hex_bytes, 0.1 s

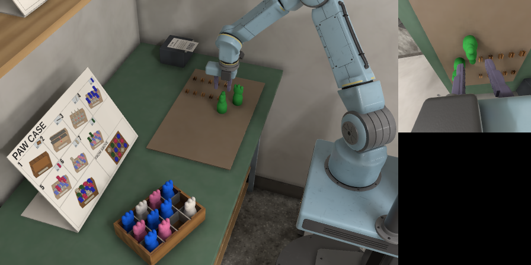R 105 944 1249, 0 100 1, -96 0 28, 35. Base. Camera 1866, 0 68 73, 100 -1 0

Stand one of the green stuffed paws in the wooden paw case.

806805861800800800849800800800
